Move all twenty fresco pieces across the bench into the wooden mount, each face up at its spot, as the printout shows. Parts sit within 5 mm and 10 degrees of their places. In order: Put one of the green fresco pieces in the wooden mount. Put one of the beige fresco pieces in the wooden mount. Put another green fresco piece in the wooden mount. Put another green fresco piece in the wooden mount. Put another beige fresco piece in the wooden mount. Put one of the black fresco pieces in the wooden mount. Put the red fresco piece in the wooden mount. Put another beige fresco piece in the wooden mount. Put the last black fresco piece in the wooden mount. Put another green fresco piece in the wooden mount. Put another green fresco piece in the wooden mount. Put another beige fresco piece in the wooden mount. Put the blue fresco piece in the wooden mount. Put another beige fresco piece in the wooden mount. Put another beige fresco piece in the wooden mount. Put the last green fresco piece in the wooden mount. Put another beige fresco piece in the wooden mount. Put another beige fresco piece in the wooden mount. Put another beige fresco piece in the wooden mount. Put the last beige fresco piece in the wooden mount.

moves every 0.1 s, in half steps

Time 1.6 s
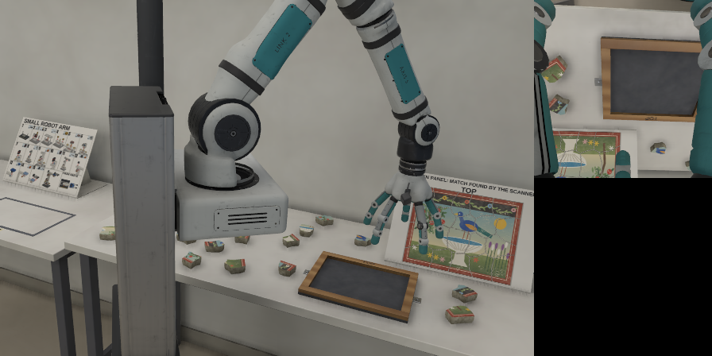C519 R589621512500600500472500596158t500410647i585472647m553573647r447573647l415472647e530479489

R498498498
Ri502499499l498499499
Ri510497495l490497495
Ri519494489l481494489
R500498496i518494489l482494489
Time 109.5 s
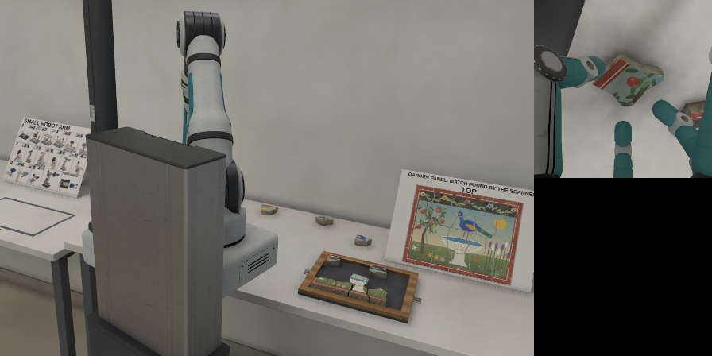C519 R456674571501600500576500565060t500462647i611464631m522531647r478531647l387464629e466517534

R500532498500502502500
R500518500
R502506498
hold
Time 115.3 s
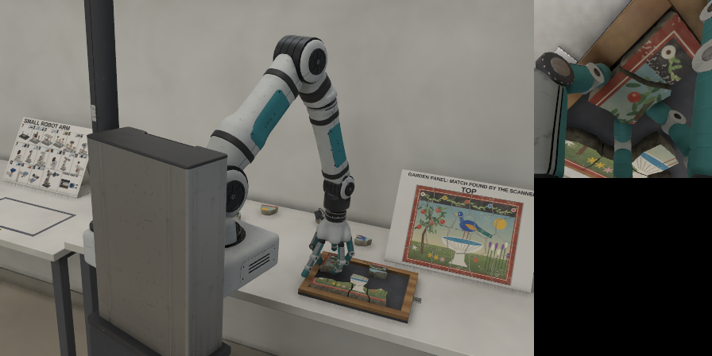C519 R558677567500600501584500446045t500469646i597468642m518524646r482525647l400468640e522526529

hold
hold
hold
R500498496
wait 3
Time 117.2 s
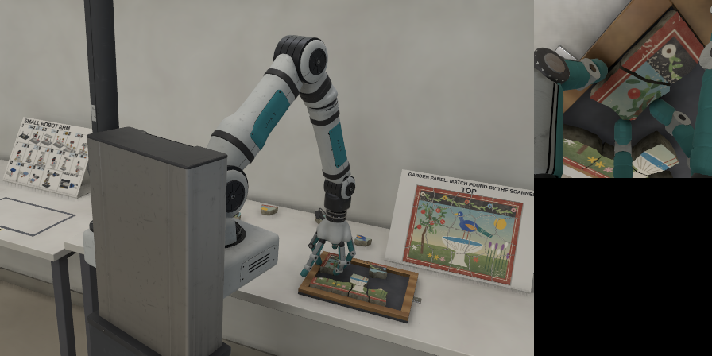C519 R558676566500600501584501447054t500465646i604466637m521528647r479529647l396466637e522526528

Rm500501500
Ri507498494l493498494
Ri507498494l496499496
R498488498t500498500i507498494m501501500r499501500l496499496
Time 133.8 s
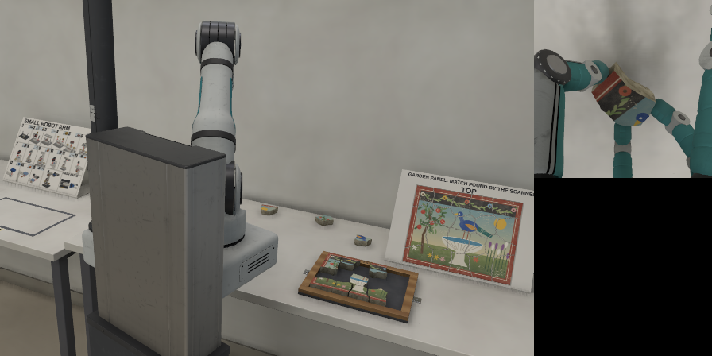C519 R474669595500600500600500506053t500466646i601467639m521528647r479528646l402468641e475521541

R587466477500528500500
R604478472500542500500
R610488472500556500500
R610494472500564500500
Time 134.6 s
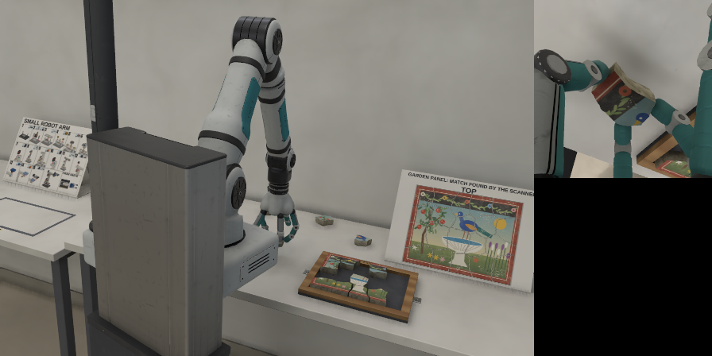C519 R520665584500600500569501428053t500466646i601467640m521528647r479528646l403468642e497517532

R610498472500566498500
R610498472498566498500
R612498471498566498500
R612498471500566498500
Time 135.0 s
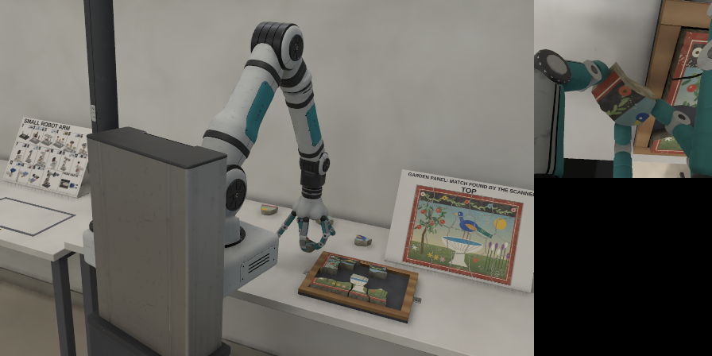C519 R544665578500600500526500403053t500466646i601467640m521528647r479528646l403468642e509519530

R610500470500568498500
R610500472500568498500
R610502472500566498500
R606504474500562498500
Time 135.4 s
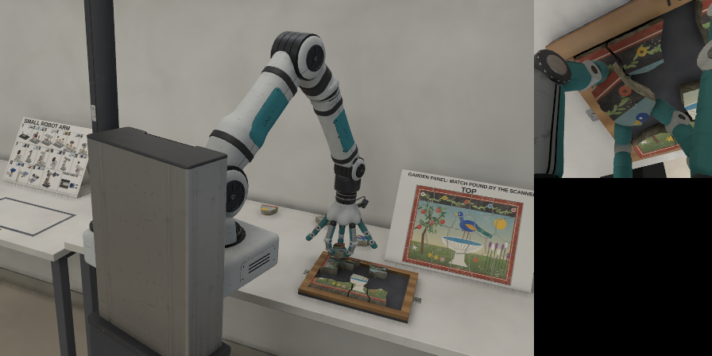C519 R569666573500600500475500403053t500466646i601467640m521528647r479528646l403468642e521524527

R596506475500556498500
R577512480500546498500
R549518486500530498500
R523516492500516498500
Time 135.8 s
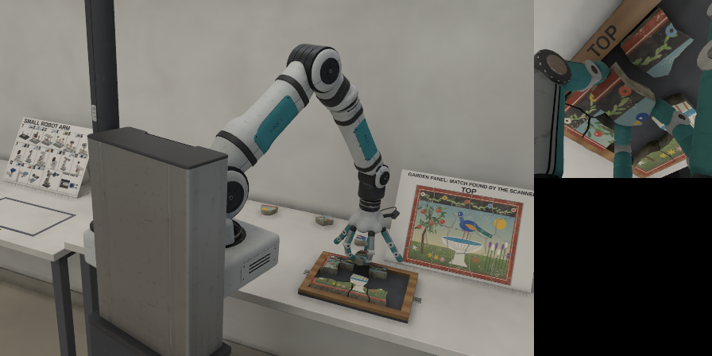C519 R583669569500600499448499415053t500466646i601467640m521528647r479528646l403468642e530530526

R508506497
R500500498
hold
hold
R500500498
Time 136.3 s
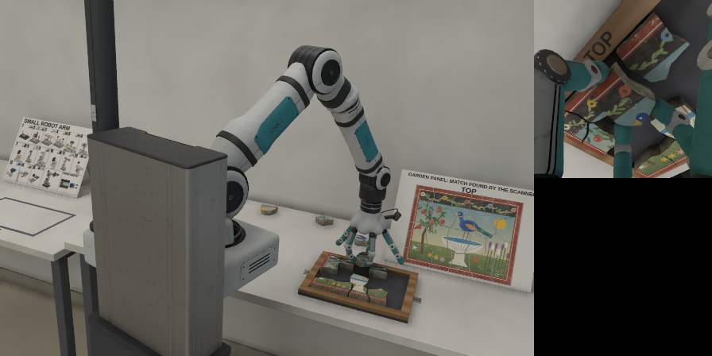C519 R584670569500600499447500415053t500466646i601467640m521528647r479528646l403468642e531531526

R500506498
R498508498502500500500
R498508498i499500501m494494497r506495497l497499498
R500508496
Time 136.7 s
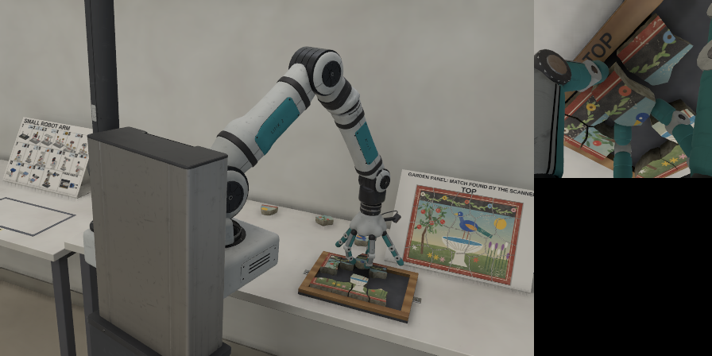C519 R584672569500600500447500415053t500466646i600468640m521528647r479528646l403468642e531532527

R500508498
R500508498
R498508498
R498508498
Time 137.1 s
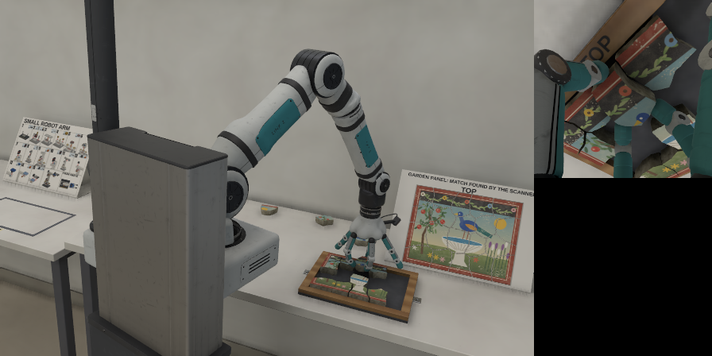C519 R584674569501600500447500415053t500466646i599468640m521528647r480528646l401468641e532533527

R498508498
R500508498
R500506500
R500504500
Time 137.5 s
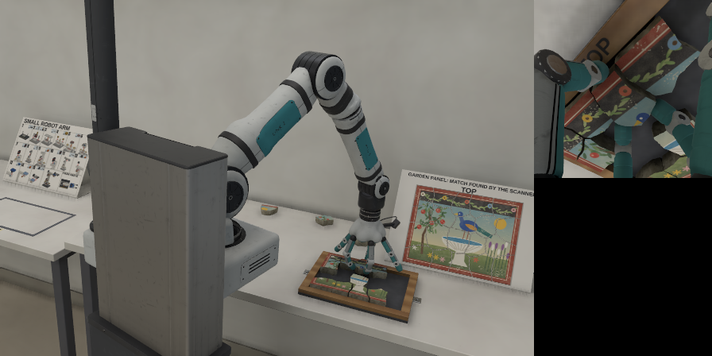C519 R584676569500600500447500415053t500466646i599468640m521528647r480528646l401468641e533534528

R500502498
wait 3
Rt500504499m497496499r503497499
Rt500501500m500499500r501500500l499500500
Rt500499500m500501500r500501500
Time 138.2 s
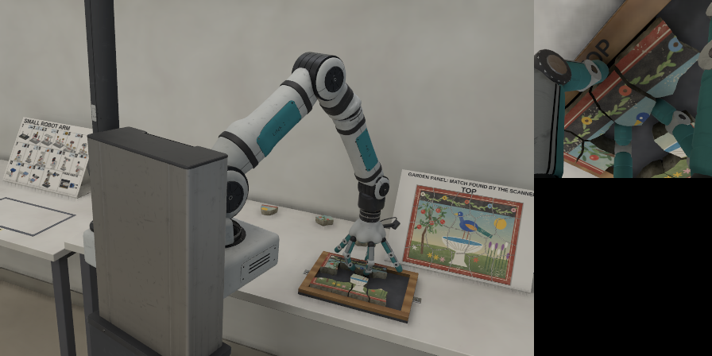C519 R584676569501600500447500415054t500466647i599468640m521528647r479529646l401468641e533535528

Rm500501500r499501500
Rt500499500
Rm500501500r499501500l501500501
Rt500497500m502502500r499502500
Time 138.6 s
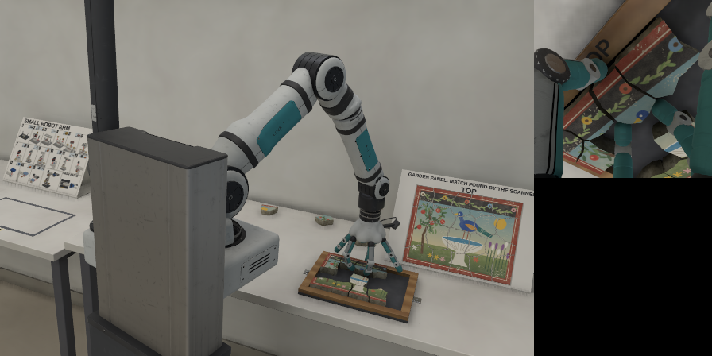C519 R584676569501600500447500415057t500464647i599468640m522529647r478530646l401468640e533535528

Rl501500501
Ri503499498l497499498
Rt500499500i507498495l493498495
Rm500501499l495498496
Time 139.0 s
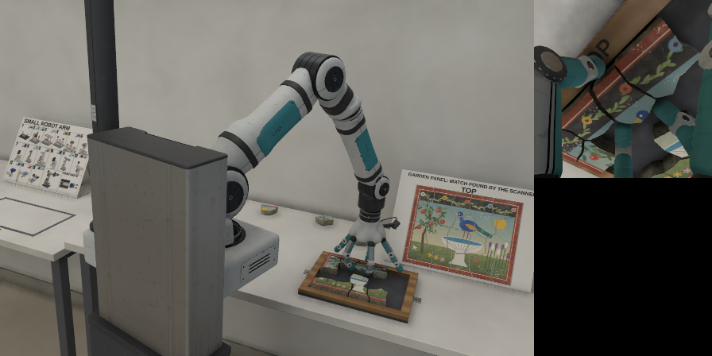C519 R584676569501600500447500415061t500461647i602467639m524531647r478532646l399467639e533535528

Rt500499500i505498496l491497493
Ri504499496l492497493
Ri504499496r499500500l493498494
Rl495499496
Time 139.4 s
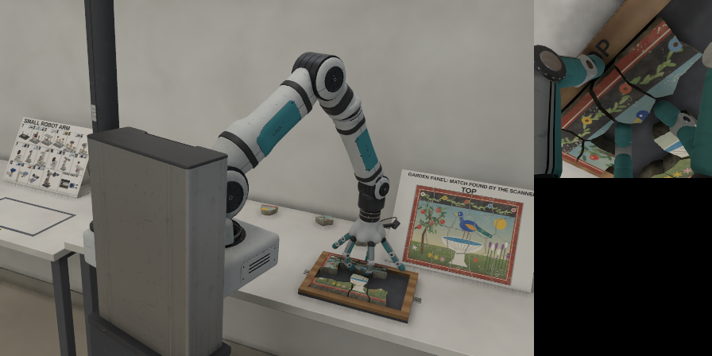C519 R584676569501600500447500415062t500461647i606466636m523532646r477532646l390464632e533535528

R498488498t500497500m501502500r498502500
R496468500i505498496
R482452503500498500500t500498500
R455450511500494502500
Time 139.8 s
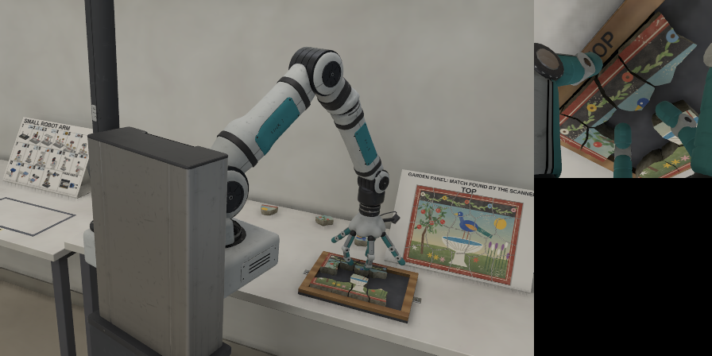C519 R582671569501600500447500415067t500458647i607465634m524533646r476533646l388464630e530531527

R429458519500486500500i504499497
R408472525500476500500i504499496l498499498
R396484528500466500500
R392494530500458502500
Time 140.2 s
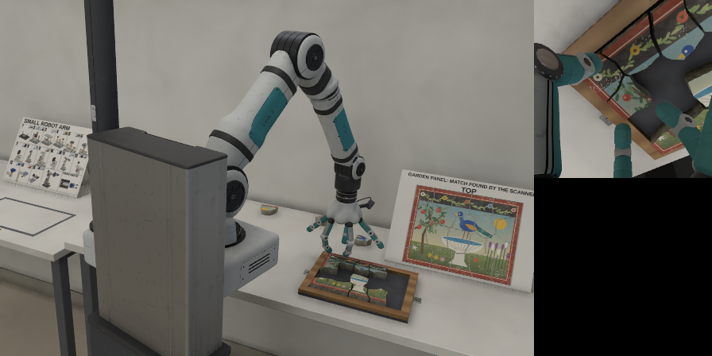C519 R563664575501600500463501407067t500458647i611464631m524534646r475534646l387463630e519523527

R392498530500454502500
R394500530500450500500
R394502528500450500500
R394502528500450502500
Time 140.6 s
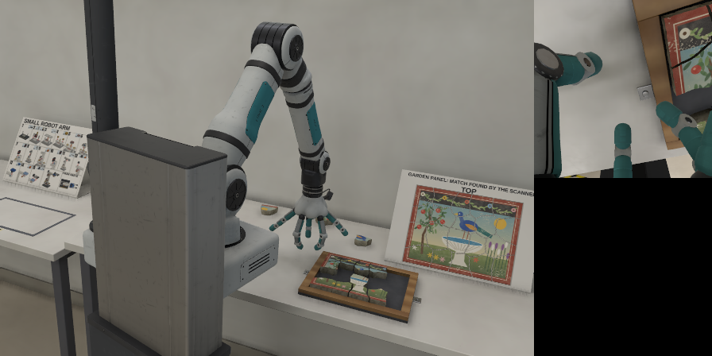C519 R540665582501600500499500400067t500458647i612464629m524534646r475534646l387463629e507519531

R394502528500450502500l501500500
R394502528500452502500
R394500528500452502500
R394500530500450502500
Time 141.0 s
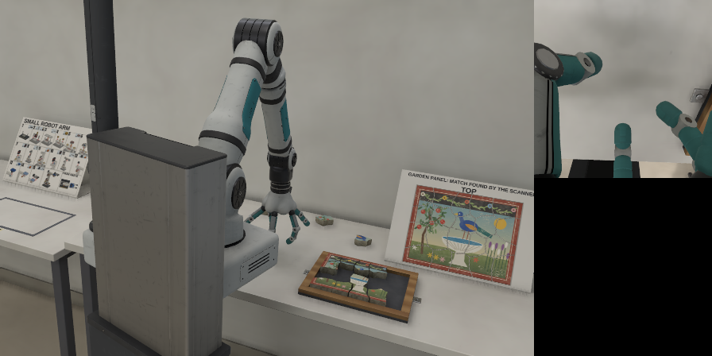C519 R516665588501600500535499406067t500458647i612464629m524534646r475534646l388463629e496518534

R394500530500450502500l499500500
R394502528500450502500l500500501
R394502528500450502500l500500501
R396502528500452502500
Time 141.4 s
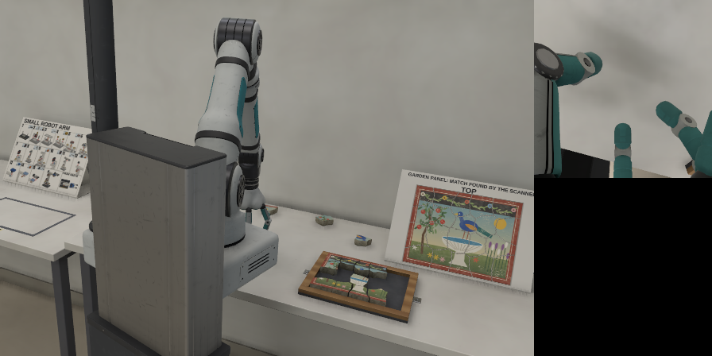C519 R493666595501600499568499427067t500458647i612464629m524534646r475534646l387463629e485519538

R396500530500452502500
R394500530502450502500l499500499
R394500530502450502500
R394502528500452502500
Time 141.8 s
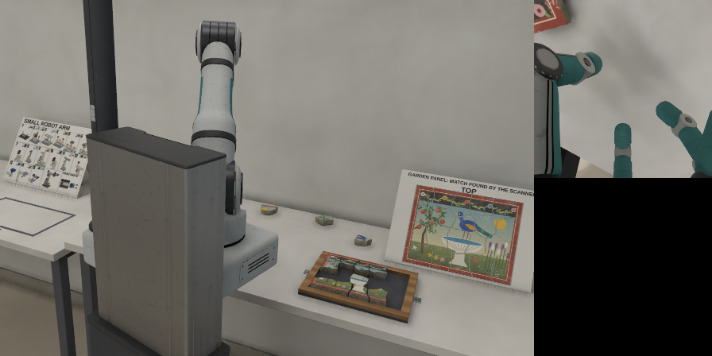C519 R469667601501600500590499457067t500458647i612464629m524534646r475534646l389464631e474521541

R398502528500456502500
R406500525500462502500
R421500520500472502500
R443500514500482502500
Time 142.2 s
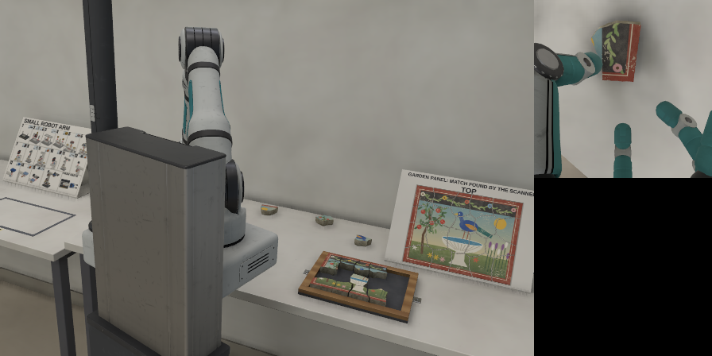C519 R449667607501600500599499484067t500458647i612464629m524534646r475534646l389464631e464526544

R465498509500490502500
hold
R498498498
hold
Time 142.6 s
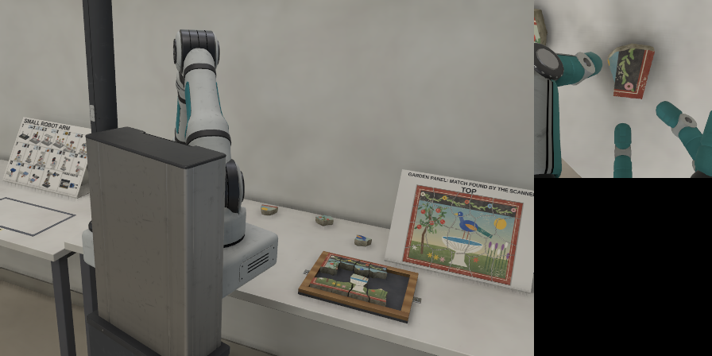C519 R444667609500600499599500489067t500458647i612464629m524534646r475534646l389464631e462527545

hold
R502512498502498500500
R502528498
R502540498500498500500
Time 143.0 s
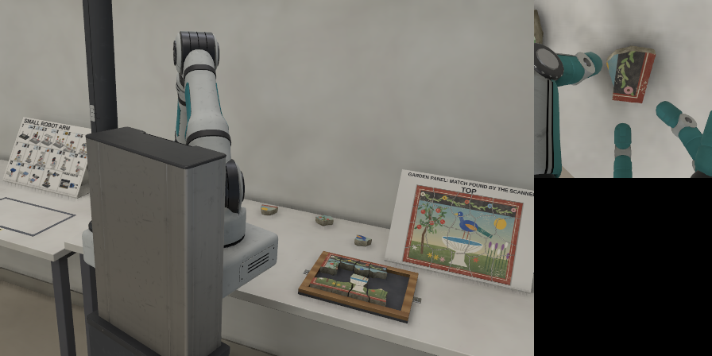C519 R444671608500600500599500490067t500458647i612464629m524534646r475534646l389464631e461528546

R500544498500498500500
R500538498
R502526498
R502510498
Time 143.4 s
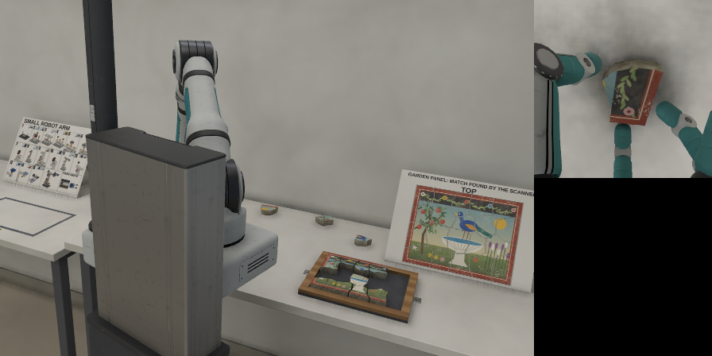C519 R444679609500600500600500491067t500458647i612464629m524534646r475534646l389464631e460533551

hold
hold
hold
Rt500502500m499499500r501499500
Rt500506500m497496500r503496500
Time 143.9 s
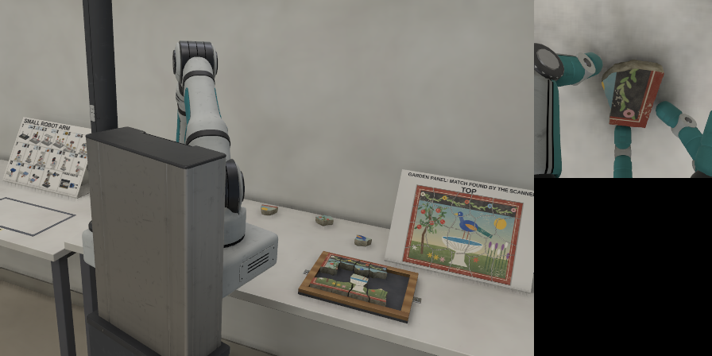C519 R444679609500600500600500491066t500459647i612464629m524533646r476533646l389464631e460534551

hold
Rt500506500m497496500r503496500
Rt500506500m497496500r503496500
Rt500506500r503496500
R500496498t500500499m497496500r500501500
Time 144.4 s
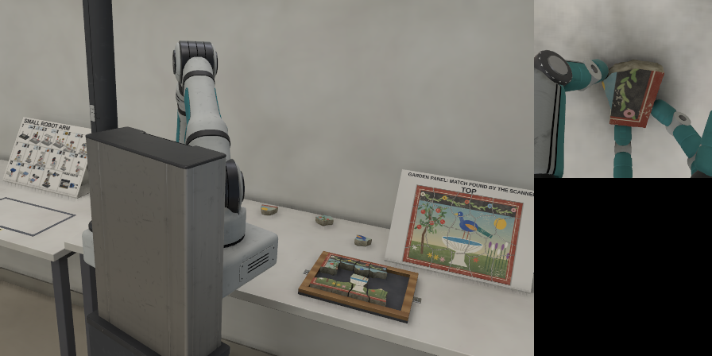C519 R444679609500600500600500491055t500466648i612464629m521529647r479529647l389464631e460534551

R500476498t500504498m499498499r502498499l499500499
R504456496t500508497i496501503m497496498r504495498l501500500
R517446491t500511496i494502505m496494497r506492497l504501503
R539448487i494502505r505492497l506502505
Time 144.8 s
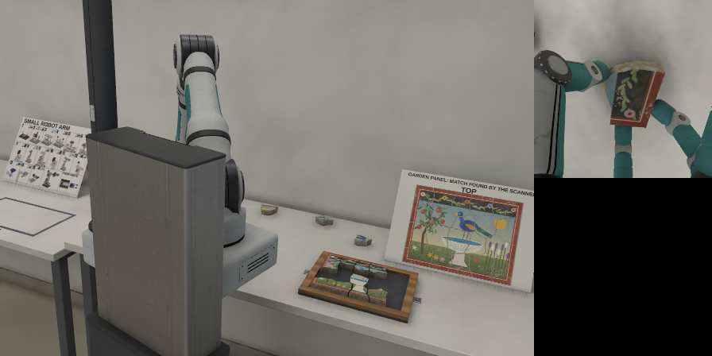C519 R446672608500600500600500491053t500467647i609465632m521528647r479529647l393465634e462529547

R569460479500498500500i494502505m495493497l505502504
R590472471500496500500t500509497i494502505l503501502
R602482466500494500500i494502504l502501501
R604490464500492500500i494502504
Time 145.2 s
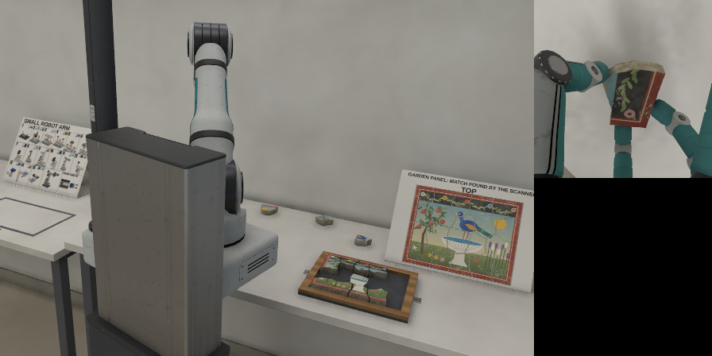C519 R464665603500600500600501494053t500467647i602467637m520528646r479529647l402468641e472522541

R604496466500492498500i493502504
R604498466500490498500i493502504m495494498l497499498
R604496466500490498500i493502504
R604496464500490498500
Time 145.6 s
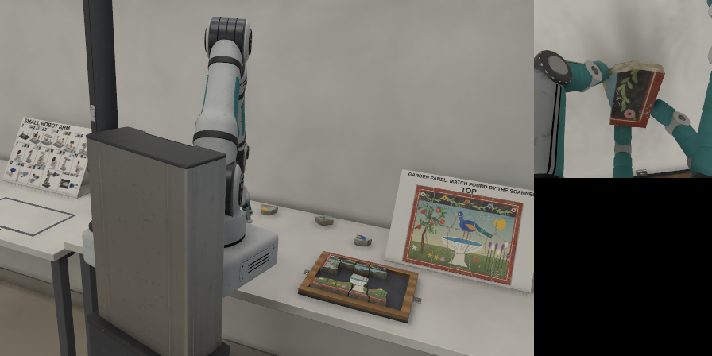C519 R486665596500600500600500501053t500467647i595469642m520528646r479529647l404469642e483519538

R604498464500490498500i495502503
R602498466500490500500
R602498466500490500500
R604498466500490498500
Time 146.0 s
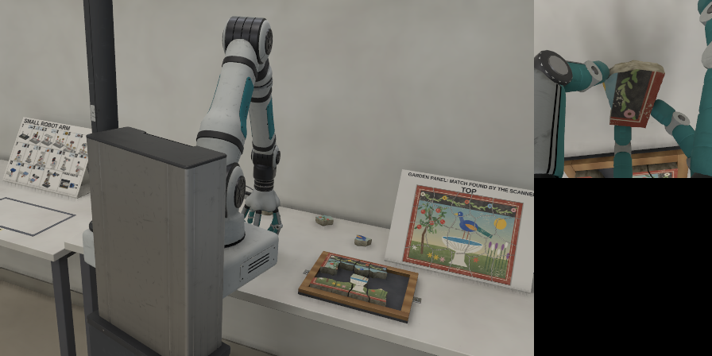C519 R509665589499600500600501508053t500467647i590471645m520528647r479529647l403469642e494518534

R604498466500492498500
R604498466500492498500
R604498466500490498500
R604498464500490498500
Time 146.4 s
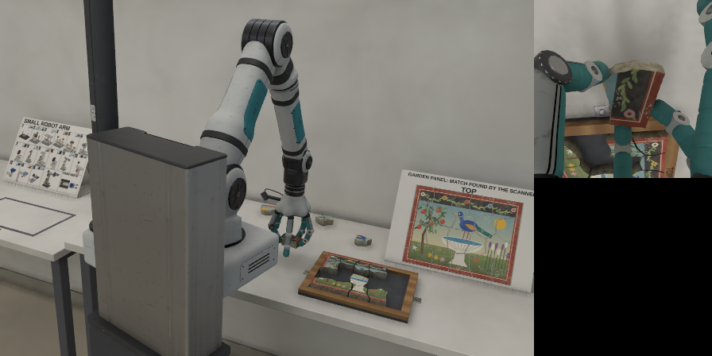C519 R532665582499600500599501515053t500467647i590471645m520528647r479529647l403469642e504519531

R604498466500490498500
R604498466500490498500
R604498466500490498500
R604496466500490498500
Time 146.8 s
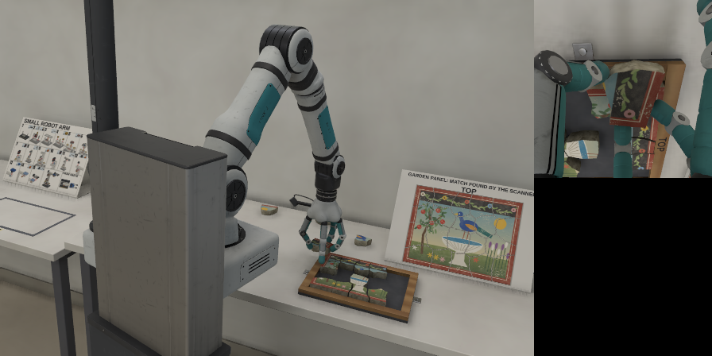C519 R555665575500600501597500523053t500467647i590471645m520528647r479529647l403469642e515521528

R604498466500490498500
R602498466500490500500
R602498466500490500500
R604498466500492498500m495493497r506493497
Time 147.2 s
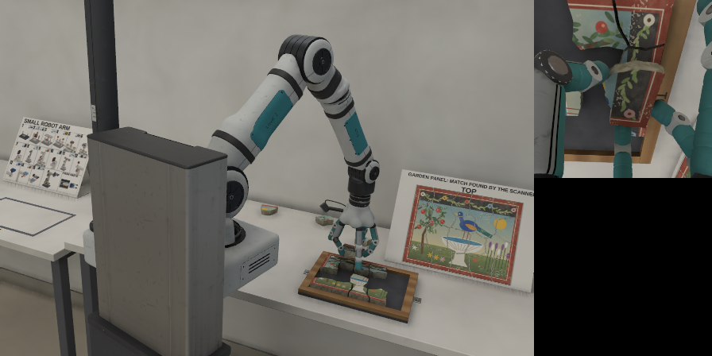C519 R577665569499600501595501531053t500467647i590471645m520528647r479529647l403469642e526526524

R604500466498492498500
R602502466500492498500
R592506469500492498500
R580510472500494498500
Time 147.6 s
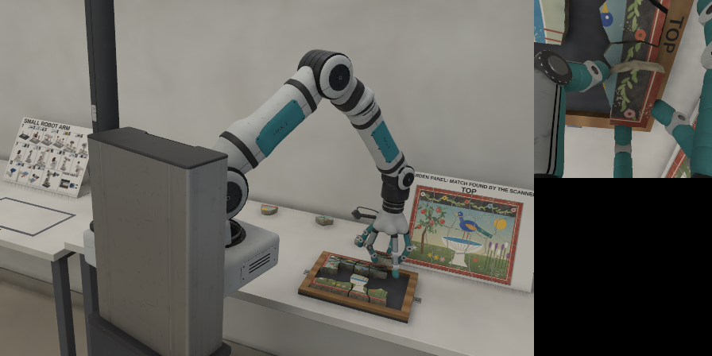C519 R599666562500600500593500536053t500467647i590471645m520528646r479529647l403469642e537534521

R555514482
R531516490500498498500
R512510495
R502502498
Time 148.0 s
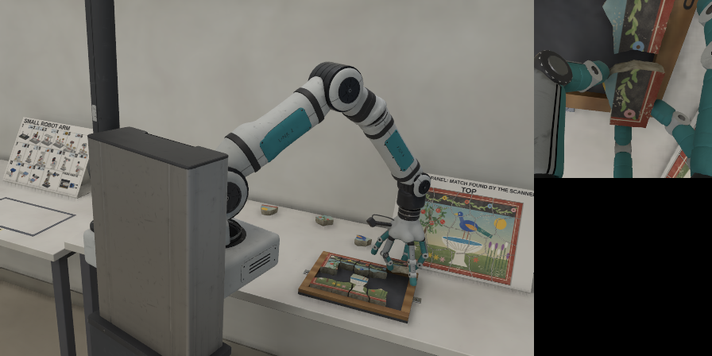C519 R608670559500600500592500538053t500467647i590471645m520528646r479529647l403469642e542539521

hold
R498498498
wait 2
R498500498502500500500
R498504498504500500500
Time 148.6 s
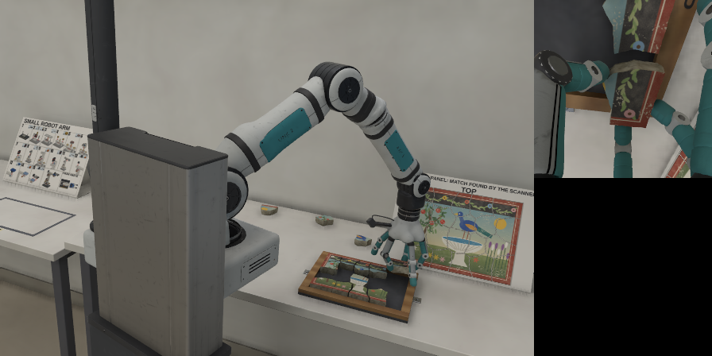C519 R608670559500600500592499538053t500467647i590471645m520528646r479529647l403469642e542539521

R498508498
R498508498
R498508498
R498508498
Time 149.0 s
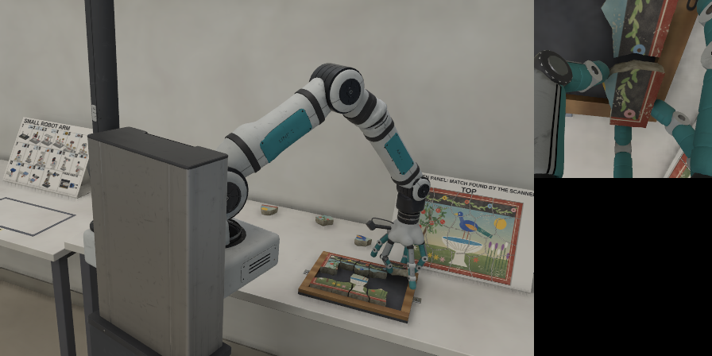C519 R608672559500600502592499538053t500467647i590471645m520528646r479529647l403469642e543540521

R498508498
R500508500
R500506500
R498506498
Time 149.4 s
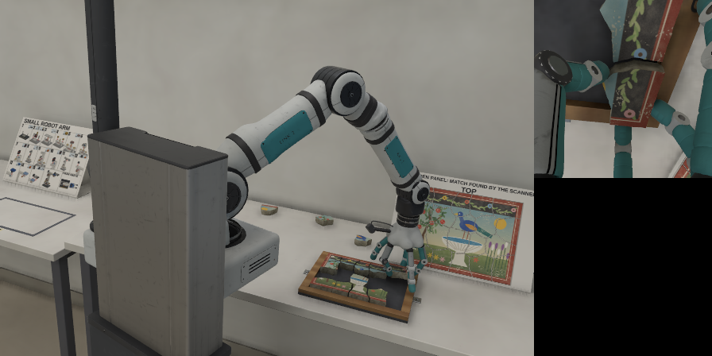C519 R608674559500600502592499538053t500467647i590471645m520528646r479529647l403469642e543541521

R498508498
R498508498
R500506500
hold
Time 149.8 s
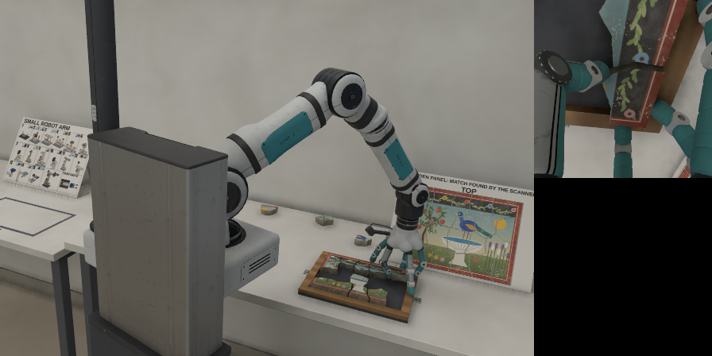C519 R608676559500600502592499538053t500467647i590471645m520528646r479529647l403469642e544542522

hold
R498496498
hold
Rt500504499m497497499r503496499l499500499
Rt500501500m500499500r500499500l499500500
Rt500499500m500501500r500501500
Rm501501500r500501500l499499499
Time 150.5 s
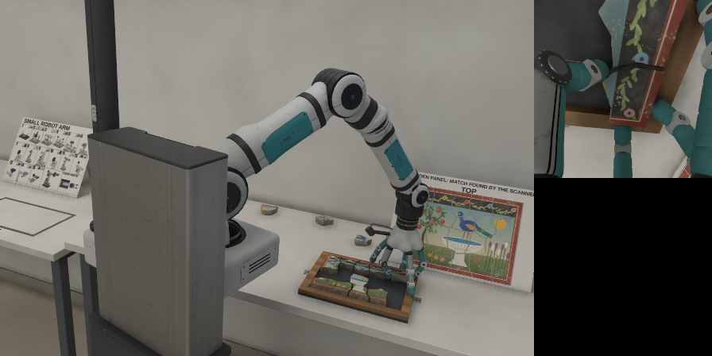C519 R608676559500600502592499538055t500465647i590471645m521529647r478530647l403469642e544542522

Rt500499500r500501500
Rt500499500i502499499m501501500r499501500l499500500
Rt500497500m501502500r498502500
Rl499500500
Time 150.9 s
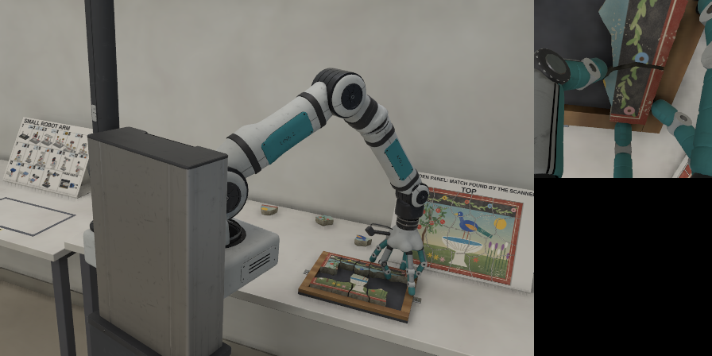C519 R608676559500600502592499538059t500464647i591471644m522530647r478531647l402468641e544542522

Ri509497495r500501500l494498496
Ri514495491r500499500l491497493
Ri515495490l493497495
Ri512496491l493497494
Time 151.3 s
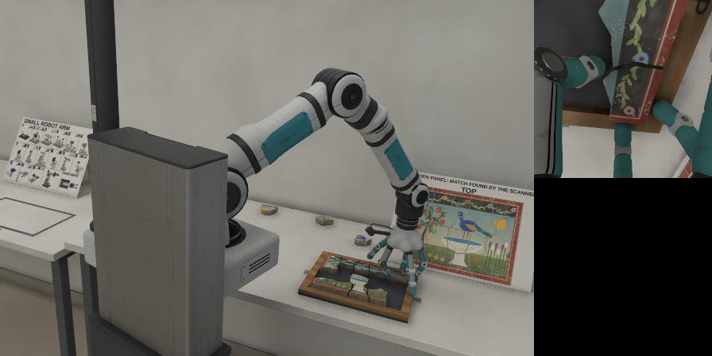C519 R608676559500600502592499538061t500462647i603466637m522531647r477531647l396466637e544542522

Ri509497493l492497493
Ri506498495
hold
R498488498
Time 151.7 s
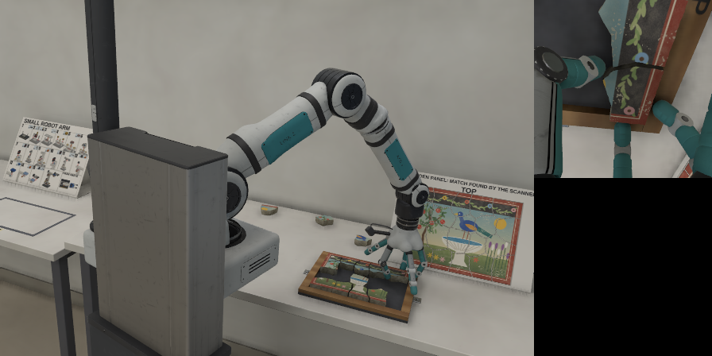C519 R608676559500600502592499538061t500462647i612464630m522531647r477531647l388464630e544542522

R496466498i501500499l499500499
R480452502500498500500
R454450507500496500500
R427460516500492500500
